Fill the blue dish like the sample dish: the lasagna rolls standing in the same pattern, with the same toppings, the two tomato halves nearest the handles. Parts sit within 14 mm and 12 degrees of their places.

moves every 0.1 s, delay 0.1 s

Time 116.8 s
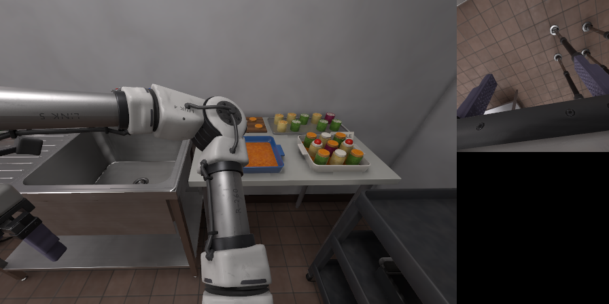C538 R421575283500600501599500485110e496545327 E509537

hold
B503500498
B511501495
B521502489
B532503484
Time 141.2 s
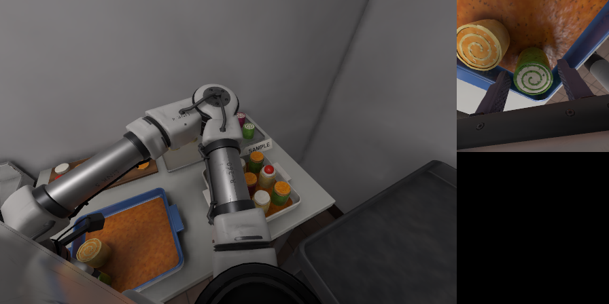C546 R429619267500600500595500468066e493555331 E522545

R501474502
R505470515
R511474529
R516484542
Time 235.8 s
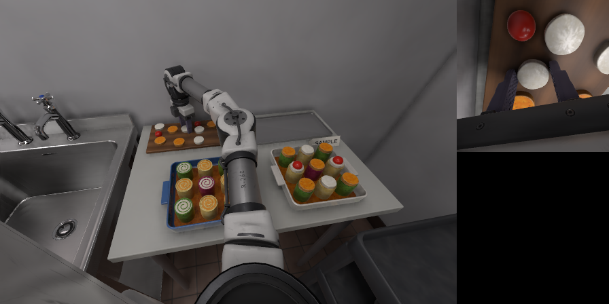C546 R453626410499600500564500423046e506571336 E522545

hold
R501501499500500500497
hold
R500501500499500499497
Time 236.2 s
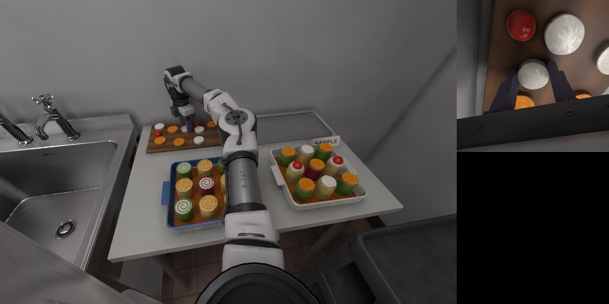C546 R453626410499600500564501423041e506571336 E522545

hold
R500501500500500500500
hold
hold
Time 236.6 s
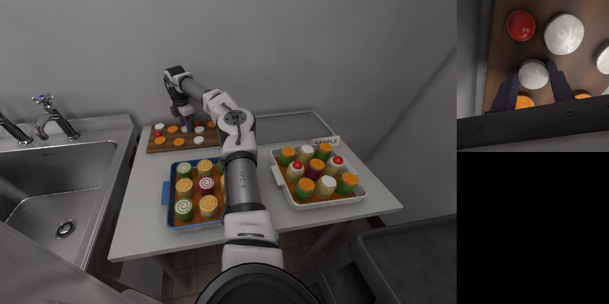C546 R453626410500600500564500423040e506571336 E522545

R500490500
R501478498
R504466490
R507462480500499500500
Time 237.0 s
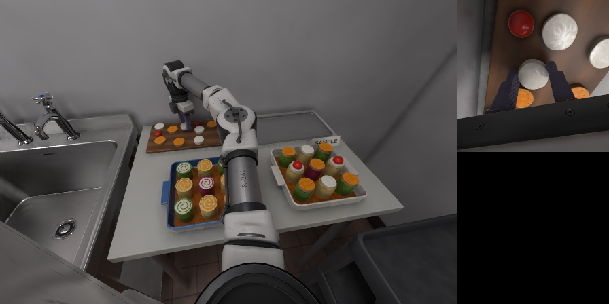C546 R454620409500600500564500423040e506569336 E522545

R511467468
R514475458500498500500
R516484452
R517490450499499500500
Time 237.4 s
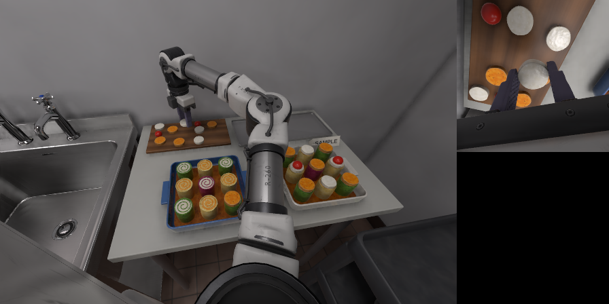C546 R458608397500600501566500425040e522560333 E522545

R517495450499499501500
R517497450499498501500e541489481
R517499449
R516499449499499500500
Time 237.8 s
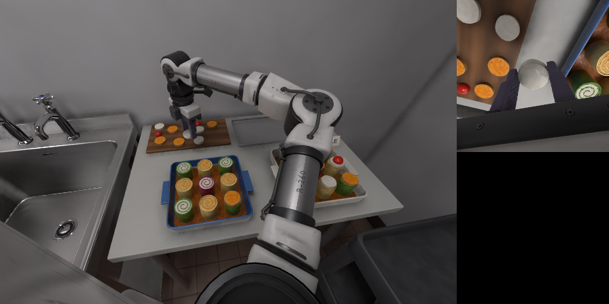C546 R466605373500600501568501426040e542554325 E522545

R516500449499499500500
R517500449499498500500
R517499449
R517499449499499501500
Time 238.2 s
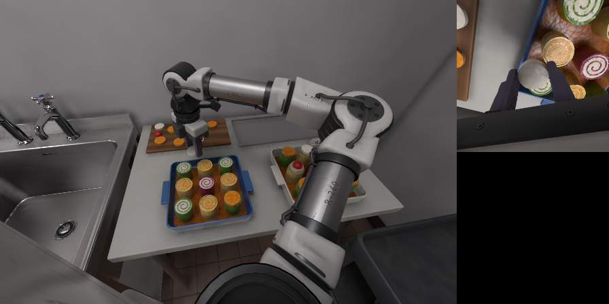C546 R474605351500600500569500428040e556551316 E522545

R516500450499498500500
R516501450499498500500
R517501449
R516502450500499500500
